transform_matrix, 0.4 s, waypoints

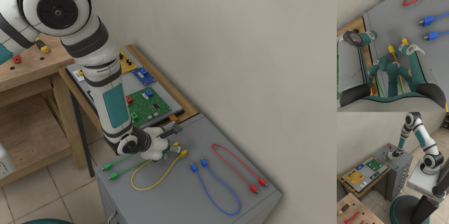R 577 -194 28, 69 -8 -72, -72 -10 -69, 55, tips 0 -65 147, 21 -7 147, -10 -14 108, 14 -19 85, -21 -7 147. Base. Camera 124 -575 853, 50 44 -74, 71 -70 6
matrix: 0.016 -0.721 0.692 0.577 -0.991 -0.102 -0.083 -0.194 0.130 -0.685 -0.717 0.028; gripper: 0.055; thumb: 0.000 -0.065 0.147; index: 0.021 -0.007 0.147; middle: -0.010 -0.014 0.108; ring: 0.014 -0.019 0.085; little: -0.021 -0.007 0.147
base: 0.000 0.000 0.000

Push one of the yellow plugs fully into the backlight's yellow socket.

matrix: 0.012 -0.721 0.693 0.593 -0.991 -0.099 -0.086 -0.195 0.131 -0.686 -0.716 0.012; gripper: 0.057; thumb: 0.000 -0.067 0.147; middle: -0.013 -0.018 0.096; ring: 0.013 -0.017 0.093
base: -0.001 0.000 0.000
